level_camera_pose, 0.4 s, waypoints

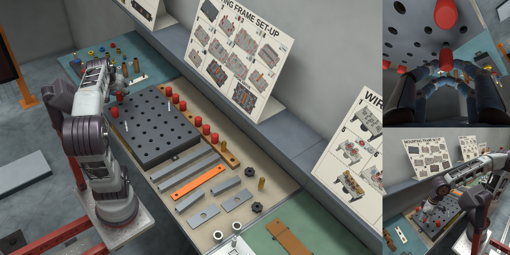R -295 1037 1180, 9 84 53, -99 0 16, 23, tips 18 -19 147, 18 20 147, -18 5 142, -18 -6 142. Base. Camera 1161, 0 73 68, 100 0 0
R426759545509584553401500516023t500500500i500500500m500500500r500500500 B500500500

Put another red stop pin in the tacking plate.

R426761545508584554401499516008t500522490i500469485m500484491r500515492
